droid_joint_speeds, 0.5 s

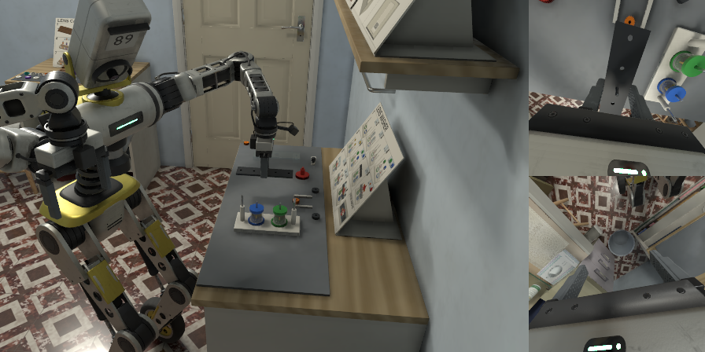R joints -3 115 36 124 -50 100 -133, 278 -292 1080, 0 0 -100, 0 100 0, 110. L joints 116 72 -120 123 -86 82 72, 356 303 879, 0 0 -100, 40 -91 -1, 43. Torso joints 336. Base. Camera 922 -746 1539, -41 76 -50, 87 49 2

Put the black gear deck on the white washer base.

[0.00, 0.00, 0.00, 0.00, 0.00, 0.00, 0.00, 0.00, -0.15, -0.82, 0.23, -0.47, 0.25, -0.08, 0.30, 0.69, 0.000, 0.000, 0.000, 0.000]
